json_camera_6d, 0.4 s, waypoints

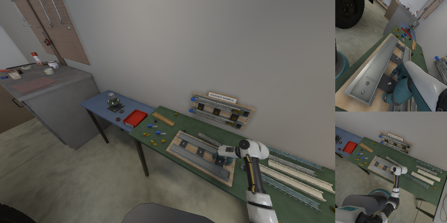R 318 301 679, 0 77 64, -84 -35 42, 35, tips 15 13 125, 15 82 125, 6 44 69, -10 41 61, -22 40 56. Base. Camera 698, 0 -77 -64
{"arm": {"position": [0.318, 0.301, 0.679], "rotation": [-0.542, 0.539, -0.645, -0.840, -0.346, 0.417], "gripper": 0.035, "thumb": [0.015, 0.013, 0.125], "index": [0.015, 0.082, 0.125], "middle": [0.006, 0.044, 0.069], "ring": [-0.010, 0.041, 0.061], "little": [-0.022, 0.040, 0.056]}, "base": [0.000, 0.000, 0.000]}

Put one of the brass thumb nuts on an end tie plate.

{"arm": {"position": [0.319, 0.257, 0.641], "rotation": [-0.542, 0.539, -0.645, -0.841, -0.346, 0.417], "gripper": 0.035, "thumb": [0.015, 0.013, 0.125], "index": [0.015, 0.081, 0.125], "middle": [0.006, 0.044, 0.073], "ring": [-0.010, 0.040, 0.065], "little": [-0.021, 0.040, 0.059]}, "base": [0.000, 0.000, 0.000]}
